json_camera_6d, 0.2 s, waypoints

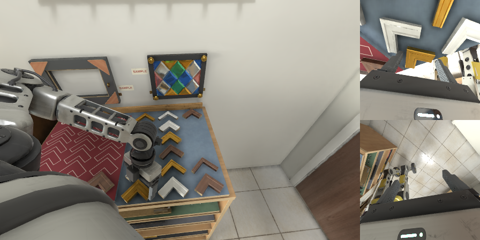R 440 209 47, 0 73 68, 82 39 -42, 110. L -125 216 502, -15 84 52, 79 42 -45, 85. Base. Head 35 43. Camera 545, 0 -73 -68
{"right": {"position": [0.440, 0.209, 0.047], "rotation": [0.574, -0.558, 0.600, 0.819, 0.391, -0.420], "gripper": 0.110}, "left": {"position": [-0.125, 0.216, 0.502], "rotation": [0.599, -0.338, 0.726, 0.786, 0.422, -0.452], "gripper": 0.085}, "base": [0.000, 0.000, 0.000], "head": [0.612, 0.749]}

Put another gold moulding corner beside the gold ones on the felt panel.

{"right": {"position": [0.440, 0.209, 0.047], "rotation": [0.574, -0.558, 0.600, 0.819, 0.391, -0.420], "gripper": 0.110}, "left": {"position": [-0.125, 0.224, 0.510], "rotation": [0.601, -0.337, 0.724, 0.784, 0.423, -0.454], "gripper": 0.085}, "base": [0.000, 0.000, 0.000], "head": [0.611, 0.749]}
